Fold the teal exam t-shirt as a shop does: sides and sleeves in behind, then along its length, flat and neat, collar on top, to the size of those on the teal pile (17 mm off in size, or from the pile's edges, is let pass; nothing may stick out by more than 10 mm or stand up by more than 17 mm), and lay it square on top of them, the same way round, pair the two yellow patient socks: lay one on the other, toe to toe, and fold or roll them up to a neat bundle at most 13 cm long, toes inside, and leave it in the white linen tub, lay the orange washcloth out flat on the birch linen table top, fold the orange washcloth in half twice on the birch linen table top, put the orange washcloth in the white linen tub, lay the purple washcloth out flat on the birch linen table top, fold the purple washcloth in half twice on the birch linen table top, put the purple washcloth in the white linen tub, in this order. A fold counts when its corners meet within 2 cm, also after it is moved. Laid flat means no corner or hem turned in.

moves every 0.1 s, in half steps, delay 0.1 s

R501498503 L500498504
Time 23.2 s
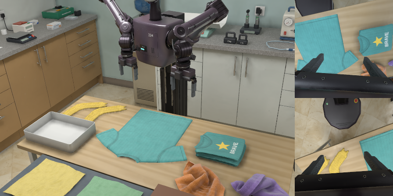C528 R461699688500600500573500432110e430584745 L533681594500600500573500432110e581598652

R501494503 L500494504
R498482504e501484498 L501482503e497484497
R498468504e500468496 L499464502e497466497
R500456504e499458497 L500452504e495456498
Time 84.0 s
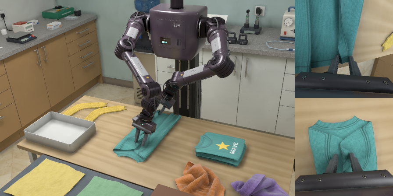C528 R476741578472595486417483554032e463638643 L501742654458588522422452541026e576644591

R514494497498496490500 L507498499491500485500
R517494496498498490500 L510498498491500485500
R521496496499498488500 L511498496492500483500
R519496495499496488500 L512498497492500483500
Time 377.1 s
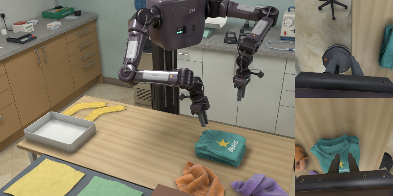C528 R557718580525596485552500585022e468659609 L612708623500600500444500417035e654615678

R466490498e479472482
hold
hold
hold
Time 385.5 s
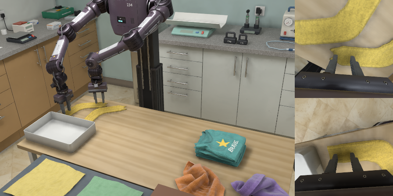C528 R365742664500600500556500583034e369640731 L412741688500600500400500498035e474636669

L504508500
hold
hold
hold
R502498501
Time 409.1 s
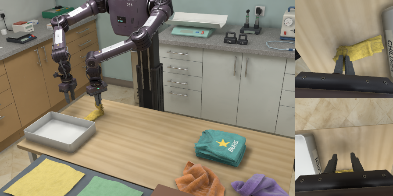C528 R373726670500600500544500590036e359626736 L415729660500600500422500437006e485632659

L486522492497488501500
L492522494499492502500
L495522496500494500500
L497522497500496500500
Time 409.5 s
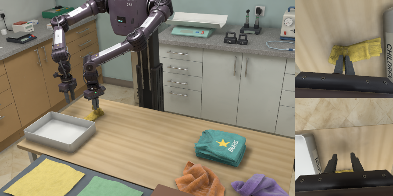C528 R373726670500600500544500590036e359626736 L412735658500600500428500431006e480634664

L498520499
L500518500500498500500
L502510501
hold
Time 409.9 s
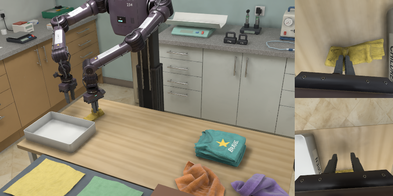C528 R373726670500600500544500590036e359626736 L411739657500600500429500430006e476637667

hold
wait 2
L504498502499498502527
hold
hold
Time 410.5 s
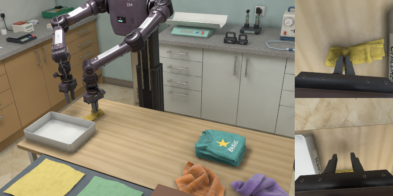C528 R373726670500600500544500590036e359626736 L410740657500600500429500429006e477637667

hold
hold
hold
hold
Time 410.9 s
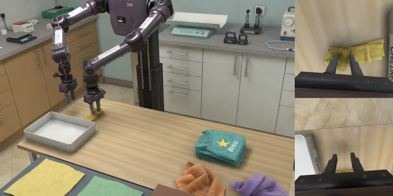C528 R373726670500600500544500590036e359626736 L411740657500600500429499429033e477637667

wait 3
Le488492503
Le484484502
Le484482502
Le484478502
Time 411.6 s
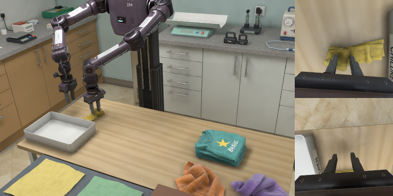C528 R373726670500600500544500590036e359626736 L411740657500600500429500429033e476635667

hold
L501494498e482488505
L498492495501500498500
L495490491
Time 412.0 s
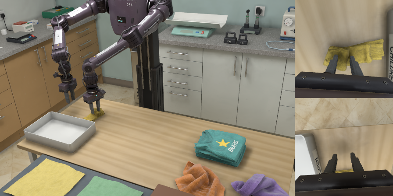C528 R373726670500600500544500590036e359626736 L410739657500600500429500429033e474631666

L493494491
L492498488
L490502487
L490504487
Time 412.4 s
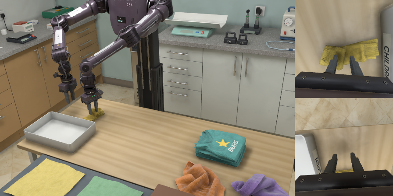C528 R373726670500600500544500590036e359626736 L407739654501600500429500429033e470631669

L491506490
L496510494
L501510498
L504502500
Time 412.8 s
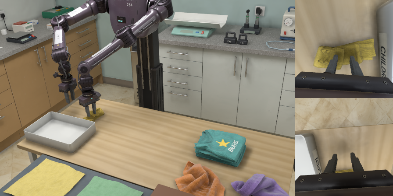C528 R373726670500600500544500590036e359626736 L405741652501600500429500429033e465633677

L507492503
L509476504
L511464505
L517470512502502501500
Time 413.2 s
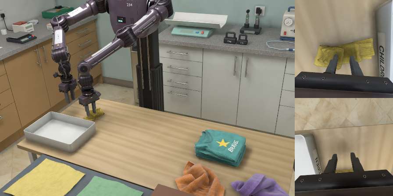C528 R373726670500600500544500590036e359626736 L405738652500600500429500429033e466632675

L521482522502506501500
L528492532500510500500
L533496540500510500500
L528498532500508500500
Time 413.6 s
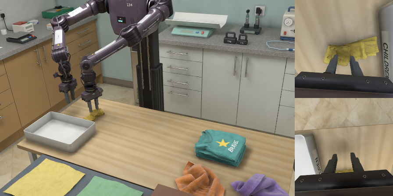C528 R373726669500600500544500590036e359626736 L409735657500600500426500433033e473629666

L518502519500506500500
L509516510
L504530506
L503532503
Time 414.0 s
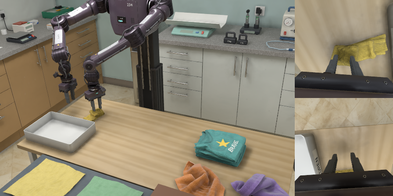C528 R373726670500600500544500590036e359626736 L412738661500600500423500436033e476629664

L504524502
L504512502500500500497
L504500502500500500509
L506480501
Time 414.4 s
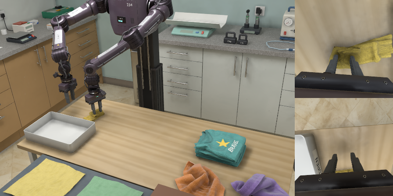C528 R373726670500600500544500590036e359626736 L412742661501600500423501436033e475633666

L509460500
L509452500
L513452501500502500500
L517458501500506500500
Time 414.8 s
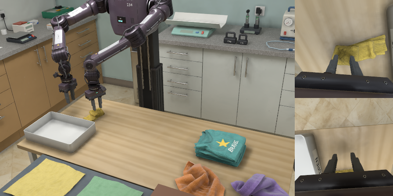C528 R373726669500600500544500590036e359626736 L413734660500600500423500436032e477629663

L522464499500510500500
L530468496500510500500
L539472495500510500500
L546472494502510501500e537474475
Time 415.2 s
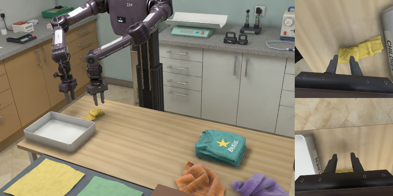C528 R373726670500600500544500590036e359626736 L418727660500600500419500441032e483624657

L552474492502508501500
L559476491500508500500
L563480490500510500500
L568482488500510500500
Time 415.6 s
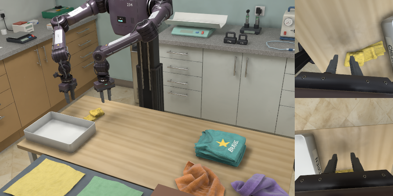C528 R373726669500600500544500590036e359626736 L430721658500600500415500447032e494618651

L573486488501508498500
L575488487501508498500
L575492487500510500500
L550494491
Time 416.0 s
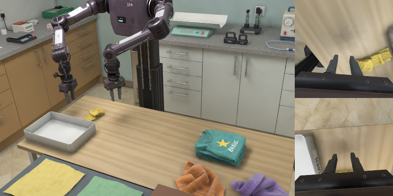C528 R373726669500600500544500590036e359626736 L445719654500600500412500453032e508615647

L518498499
hold
hold
hold
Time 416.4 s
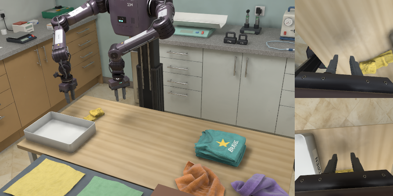C528 R373726669500600500544500590036e359626736 L450718654500600500411500455032e515614647

hold
B502500500
B510500500
B520500500
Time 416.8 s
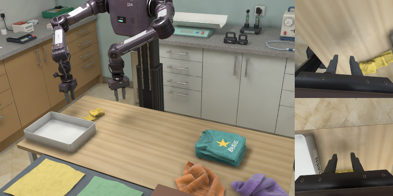C528 R373725669500600500544500590036e359626736 L449718653500600500411500455032e514614646

B527500500
B527500499
B520500499
B509500500
